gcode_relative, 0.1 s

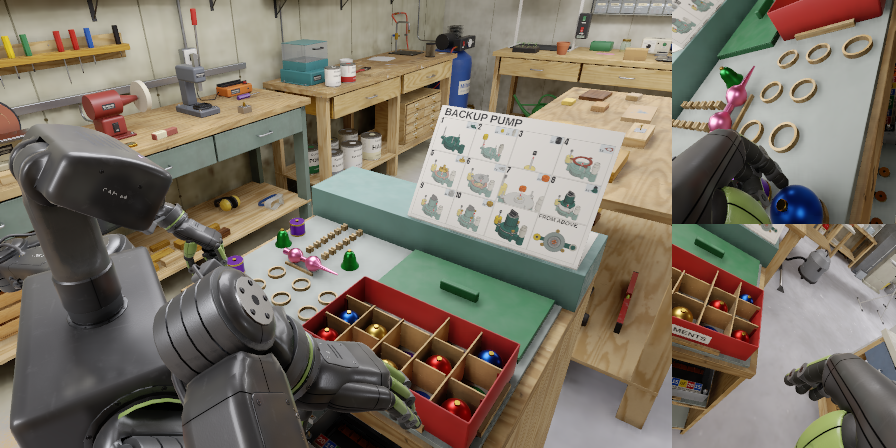R 216 -258 1125, 0 0 -100, 100 0 0, 96, tips 15 -12 123, 21 106 124, 4 106 125, -13 107 122, -28 104 102. L 224 404 914, -3 -7 -100, -91 40 0, 27, tips 15 -18 124, 15 -76 126, 6 -44 74, -10 -40 66, -21 -39 60. Base. Camera 72 -526 1531, 41 77 -48, 87 -49 -3

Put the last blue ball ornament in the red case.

T2 G91 G1 X0.2 Y0.2 Z3.9 A0.0 B0.0 C0.0 S11.9
T2 M100 (thumb) 0.0 -2.0 -0.9
T2 M100 (index) 0.4 1.5 -0.8
T2 M100 (middle) 0.0 0.0 -2.4
T2 M100 (ring) 0.0 0.0 -1.5
T2 M100 (little) 0.5 0.0 -1.0
